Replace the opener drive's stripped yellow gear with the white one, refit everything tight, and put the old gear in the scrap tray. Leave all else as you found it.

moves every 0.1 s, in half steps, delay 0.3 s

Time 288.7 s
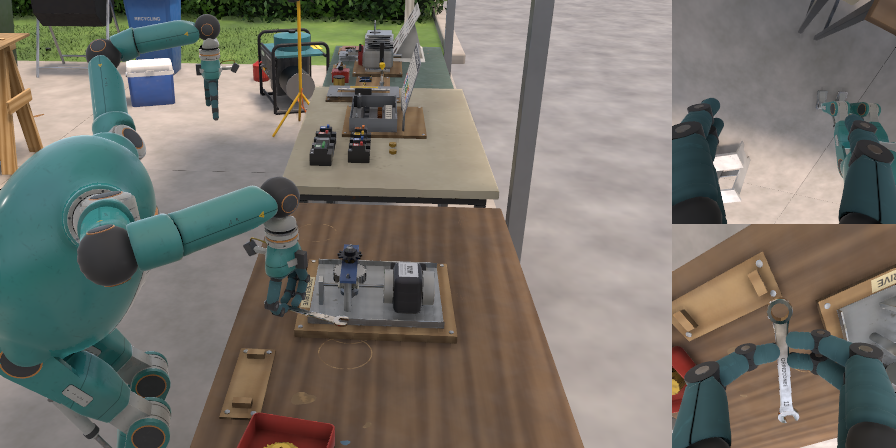C526 R473678525504600504535495593005t500487629i512510630m488510630e408627483 L404649749499600499523500403126t500575645i512426647m488426647e332606733

R538470522499418497500
R539472525499418497500e546488530
R541480526500420500500e546488533
R545484527500420500500e547490535
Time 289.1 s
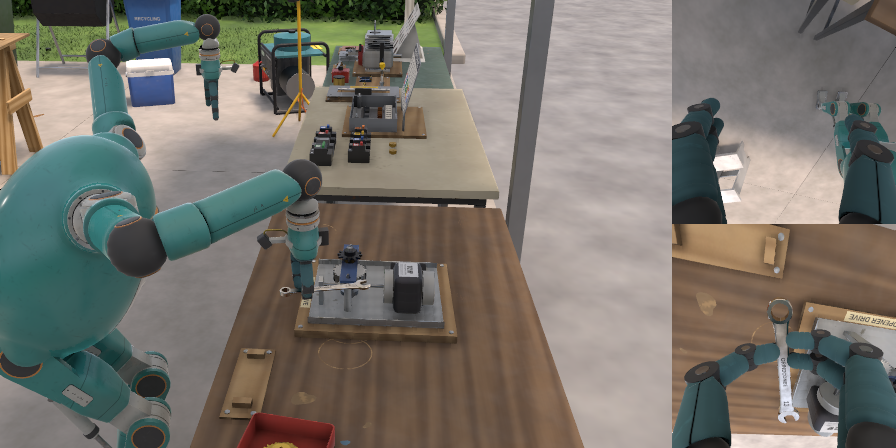C526 R481671530500600506477494597005t500487629i512510630m488510630e418626487 L404649749499600499523500403126t500575645i512426647m488426647e332606733

R547494527498422499500e547492537
R546498528499422497500
R541500526501430498500
R534504522500442500500
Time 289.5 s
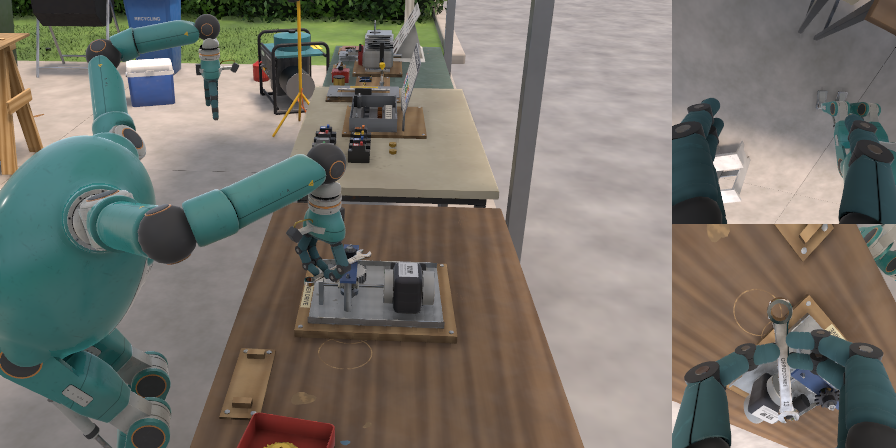C526 R490667536497600505425494566005t500487629i512510630m488510630e429624495 L403649749500600499523500403126t500575645i512426647m488426647e332606733

R522514515500462500500
R514526509501478498500
R505530503501490498500
R500528500
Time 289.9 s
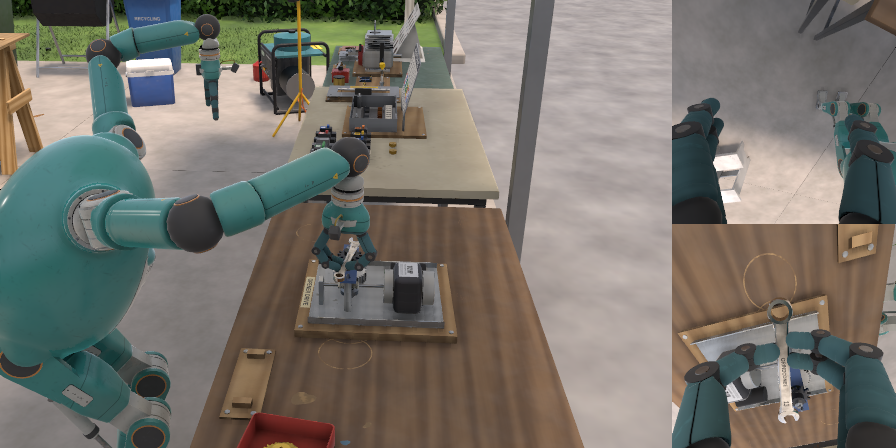C526 R499667542496600503402495520005t500487629i512510630m488510630e438624503 L404649749499600499523500403126t500575645i512426647m488426647e332606733

R500516500
hold
hold
R497504505499500497500
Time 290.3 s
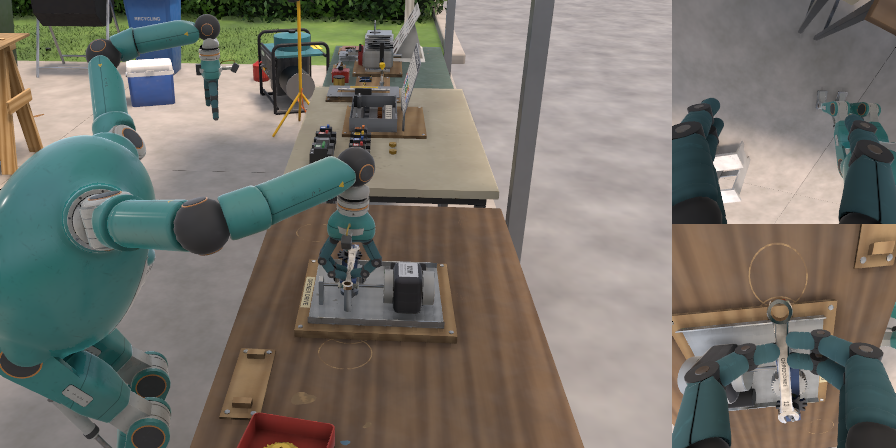C526 R500672543496600503401495510005t500487629i512510630m488510630e440626503 L403649749499600499523500403126t500575645i512426647m488426647e332606733

R496510509498502495500
R498510510497502496500
R498506508
R498504508497500501500
